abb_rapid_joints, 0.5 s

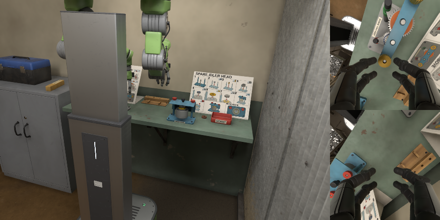R joints -10 -7 55 68 111 158 78, 494 -122 203, 0 0 -100, 72 69 0, 39, tips 18 -28 146, 18 28 146, -18 27 146, -18 -27 146. L joints -16 -28 58 78 127 138 -14, 409 107 139, 0 0 -100, 92 39 0, 36, tips 19 26 146, 18 -26 146, -18 -26 146, -18 26 147. Torso joints 838. Base. Camera -987 -561 626, 89 25 -37, 28 -96 4
T_ROB_R: MoveAbsJ [-10.5,-6.6,54.9,68.1,111.1,158.0,77.9], vmax, fine, tool0;
T_ROB_R: g_MoveTo 39.5;
T_ROB_R: Set_thumb [18.3,-27.8,146.3];
T_ROB_R: Set_index [18.4,27.6,146.1];
T_ROB_R: Set_middle [-18.4,27.0,146.5];
T_ROB_R: Set_ring [-18.4,-27.3,146.4];
T_ROB_L: MoveAbsJ [-15.7,-27.9,58.4,77.9,126.9,138.4,-14.1], vmax, fine, tool0;
T_ROB_L: g_MoveTo 36.4;
T_ROB_L: Set_thumb [18.6,26.1,146.3];
T_ROB_L: Set_index [18.4,-26.4,146.4];
T_ROB_L: Set_middle [-18.4,-26.3,146.2];
T_ROB_L: Set_ring [-18.4,25.9,146.7];
Set_torso [837.9];
Set_base [0.0,0.0,0.0];

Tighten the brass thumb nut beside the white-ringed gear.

T_ROB_R: g_MoveTo 39.1;
T_ROB_R: Set_thumb [18.2,-27.3,146.3];
T_ROB_R: Set_index [18.4,27.2,146.1];
T_ROB_R: Set_middle [-18.4,26.6,145.9];
T_ROB_R: Set_ring [-18.4,-26.6,146.4];
T_ROB_L: MoveAbsJ [-15.2,-26.5,56.9,78.6,125.9,140.0,-4.8], vmax, fine, tool0;
T_ROB_L: g_MoveTo 26.5;
T_ROB_L: Set_thumb [18.6,19.9,146.3];
T_ROB_L: Set_index [18.4,-19.0,146.1];
T_ROB_L: Set_middle [-18.4,-15.0,145.3];
T_ROB_L: Set_ring [-18.4,15.7,145.7];
Set_base [0.0,-0.1,0.0];
